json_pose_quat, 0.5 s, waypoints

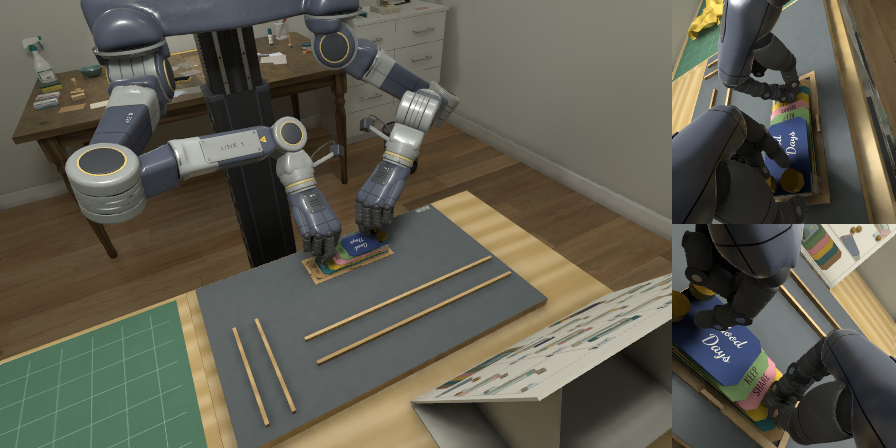R 410 3 45, 0 -10 -99, 99 14 -1, 0, tips 15 41 124, 23 48 125, 6 49 125, -10 43 58, -21 41 52. L 401 124 65, 0 1 -100, -35 93 1, 17, tips 15 -24 124, 15 -69 125, 6 -44 74, -10 -40 66, -22 -39 60. Base. Camera 955 -198 571, -73 31 -61, 44 90 -6
{"right": {"position": [0.410, 0.003, 0.045], "rotation": [0.034, 0.654, 0.754, -0.037], "gripper": 0.000, "thumb": [0.015, 0.041, 0.124], "index": [0.023, 0.048, 0.125], "middle": [0.006, 0.049, 0.125], "ring": [-0.010, 0.043, 0.058], "little": [-0.021, 0.041, 0.052]}, "left": {"position": [0.401, 0.124, 0.065], "rotation": [0.001, -0.180, 0.984, 0.005], "gripper": 0.017, "thumb": [0.015, -0.024, 0.124], "index": [0.015, -0.069, 0.125], "middle": [0.006, -0.044, 0.074], "ring": [-0.010, -0.040, 0.066], "little": [-0.022, -0.039, 0.060]}, "base": [0.000, 0.000, 0.000]}

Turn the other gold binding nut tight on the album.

{"right": {"position": [0.409, 0.002, 0.038], "rotation": [0.035, 0.654, 0.755, -0.042], "thumb": [0.016, 0.047, 0.122], "index": [0.023, 0.047, 0.124], "middle": [0.006, 0.047, 0.124], "ring": [-0.010, 0.043, 0.057]}, "left": {"position": [0.401, 0.122, 0.064], "rotation": [0.000, -0.190, 0.982, 0.004], "gripper": 0.012, "thumb": [0.015, -0.028, 0.124], "index": [0.015, -0.065, 0.125], "middle": [0.006, -0.044, 0.075], "ring": [-0.010, -0.040, 0.065], "little": [-0.021, -0.039, 0.060]}}
